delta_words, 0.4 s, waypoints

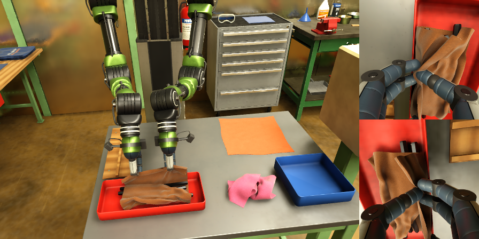R -170 629 656, 0 100 0, -8 0 100, 0, tips 0 -4 141, 12 7 145, -12 6 145. L -56 628 674, 0 100 -1, 8 -1 -100, 0, tips 0 4 141, 12 -7 145, -12 -8 145. Base. Camera 1560, -2 54 84, 100 4 0

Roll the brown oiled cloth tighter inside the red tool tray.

R left 2 down 3 away 12 tipnear 2t500513493i500487494m500487494 L left 1 down 3 away 10 tipnear 2t500487493i500513494m500514494 B500500500
